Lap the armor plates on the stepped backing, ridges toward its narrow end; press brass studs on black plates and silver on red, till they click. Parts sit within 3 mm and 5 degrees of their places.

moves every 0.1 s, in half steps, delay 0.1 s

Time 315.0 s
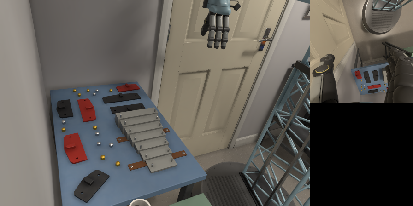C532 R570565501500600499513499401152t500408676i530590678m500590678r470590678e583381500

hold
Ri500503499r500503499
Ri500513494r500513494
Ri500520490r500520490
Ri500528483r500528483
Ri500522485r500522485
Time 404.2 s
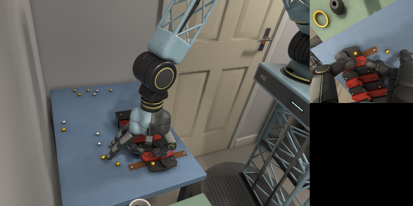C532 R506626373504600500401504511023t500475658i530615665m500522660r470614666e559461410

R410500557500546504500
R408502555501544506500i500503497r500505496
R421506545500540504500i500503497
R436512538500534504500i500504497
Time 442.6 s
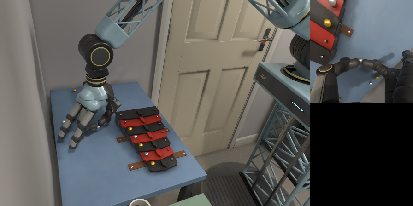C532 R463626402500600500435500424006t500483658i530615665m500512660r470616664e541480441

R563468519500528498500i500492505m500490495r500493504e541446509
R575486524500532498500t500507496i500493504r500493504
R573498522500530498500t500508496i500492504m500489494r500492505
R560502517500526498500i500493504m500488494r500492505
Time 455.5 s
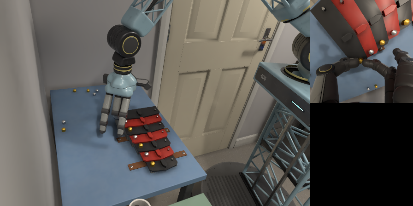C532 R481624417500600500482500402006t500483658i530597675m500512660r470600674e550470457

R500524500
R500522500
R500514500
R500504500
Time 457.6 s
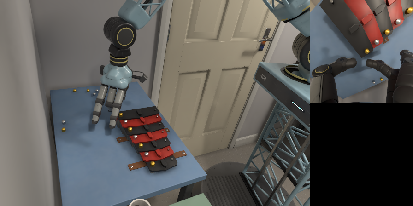C532 R475619425499600500474500403023t500475658i530615665m500522660r470617663e552469460

R424502595502528504500i500507494
R421500600503528506500i500504497r500503498
R421500602503528506500
R421500604502528504500t500501500
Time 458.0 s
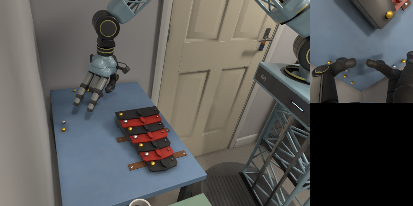C532 R459619446497600502455500411025t500475658i530625657m500523660r470625657e549476467

R421508600502528504500
R424516595503528506500
R435530580503524506500
R449538564502520504500
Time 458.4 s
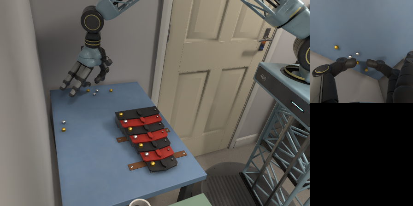C532 R443622467495600504437500422024t500475658i530624657m500523660r470625657e543487473

R465538542502514504500
R479530525502508504500
R491518509
R498510500
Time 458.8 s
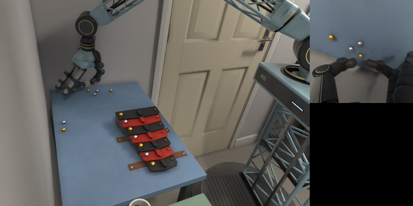C532 R436629476494600505430500429024t500475658i530624657m500523660r470624657e538498474

hold
hold
hold
R500500500
hold
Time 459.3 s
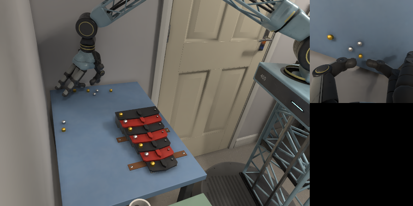C532 R436630476494600505430500428024t500475658i530624657m500523660r470624657e538498474

hold
R500508502m500498499e499508506
R498518504t500503499i500499501m500495498r500499501e493518507
R498524504500502498500t500501500i500500499m500499499r500500499e494520505
R498522500t500503499i500499501m500495498r500498501
R500520500t500500501i500502498m500501501r500502498
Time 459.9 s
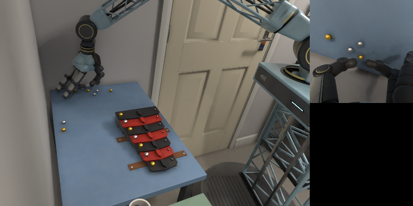C532 R436633476495600505430500429020t500477657i530624658m500520659r470624658e537501475

R500516500i500503497m500500501r500504497
R500510500t500503501m500498502
R500506500t500505500m500496501
Rt500505500m500495500
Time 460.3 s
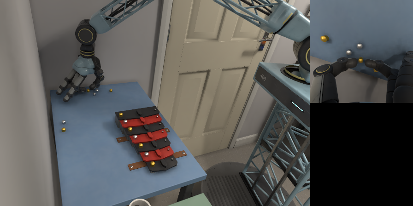C532 R436637476495600505430500429019t500477658i530622660m500519660r470623658e536504475

Rt500505500m500495500
Rt500504500m500495500
Rt500504500m500495500
Rt500500499m500498498
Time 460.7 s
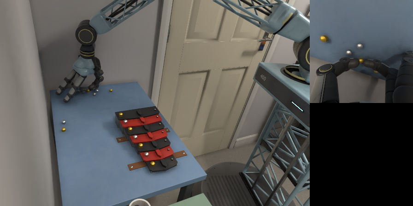C532 R436637476495600505430500429008t500483658i530621660m500514661r470625657e536504475

Rt500501498i500501499m500495497r500496503
R500500500i500499501r500494505
R500488498t500503498i500498501m500495498r500493506
R502472498t500504498i500499501m500495498r500493506
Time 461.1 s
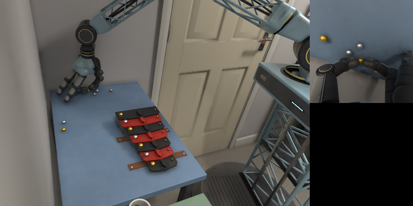C532 R436637476495600505430500429007t500482658i530620661m500512660r470621660e536504475

R505446493i500498502m500494497r500493505
R511428489500498500500t500505498i500494504r500495504
R523430475500496500500i500496503m500493496r500495503
R540446461500494500500t500506497i500495504m500492496r500494504
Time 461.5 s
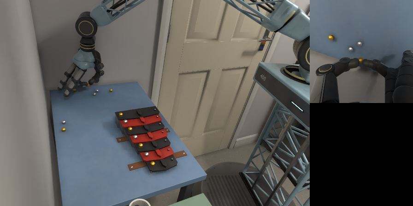C532 R437627475494600505430500429006t500483658i530617664m500512660r470613666e539496474

R556470441500492498500i500493505m500491496r500495503
R570488428500492498500t500507496i500494504m500490495r500494504
R579500417500490498500i500497502m500489494r500494504
R585500414500490500500t500508496i500497502m500488494r500494504e529444473
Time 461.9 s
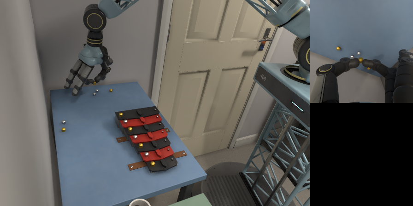C532 R448619463494600505434500425006t500483658i530609669m500512660r470608670e546482470

R585500412500490500500i500495503e529448471
R584500410498488498500e526452463
R584500408498488498500e525454457
R587500412500490498500t500508495i500497501e525458455
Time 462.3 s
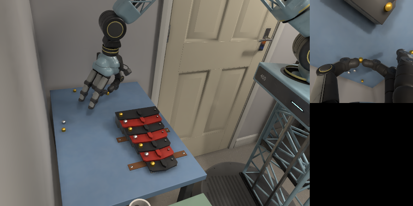C532 R466619444493600505440500420006t500483658i530605672m500512660r470602674e552470462

R587498414500490498500
R585500412500490498500i500496502
R584500410500490498500i500495502
R584500410500490498500
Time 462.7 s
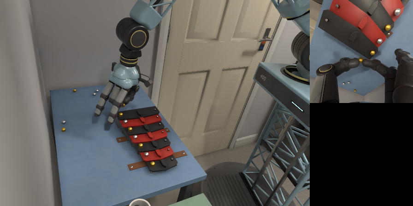C532 R484619424493600504447500415006t500483658i530601673m500512660r470602674e557461451

R584498410500488498500i500496502
R585500412500488500500
R584500410500490500500
R584500410500490498500
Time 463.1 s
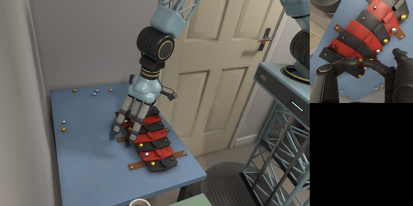C532 R502619405492600504454500411006t500483658i530596676m500512660r470602674e563454437

R585502414500490498500
R579508418498490498500
R568518428498490500500
R554528442500492500500
